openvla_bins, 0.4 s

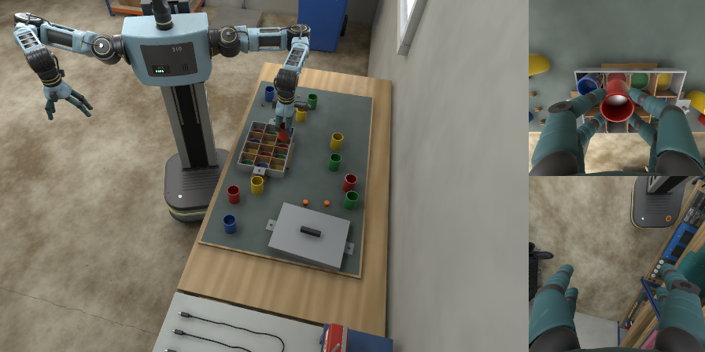R -712 -236 1308, -1 60 80, 99 -10 8, 112, tips 19 -66 131, 19 66 131, -19 66 131, -19 -66 131. L 77 -194 1391, -1 61 79, -23 77 -59, 27, tips 19 22 130, 19 -21 130, -19 -20 131, -19 21 131. Base. Camera 1135, 1 -61 -80

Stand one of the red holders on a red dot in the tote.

128 128 128 128 128 128 255 128 128 128 128 128 128 128 128 128 128 128 128 127 152 159 128 127 127 29 128 128 128 128 128 128 128 128 128 128 128 128 128 128 128
